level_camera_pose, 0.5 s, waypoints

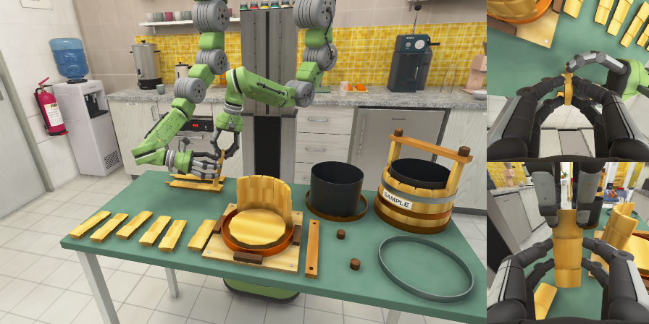R -111 436 886, 96 26 7, 7 0 -100, 39, tips 18 -27 146, 18 28 146, -18 27 146, -18 -28 146. L -86 382 888, -27 96 -1, -96 -27 -7, 7, tips 19 11 147, 18 -12 147, -18 -12 146, -18 11 147. Base. Camera 1370, -2 43 90, 100 4 0
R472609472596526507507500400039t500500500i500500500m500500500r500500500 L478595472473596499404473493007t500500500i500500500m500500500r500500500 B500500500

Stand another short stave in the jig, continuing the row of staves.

R473609472596527507507500400025t500508499i500488497m500487497r500513497 L479595473473596499404473493000t500489495i500517493m500514494r500487494 B527477533
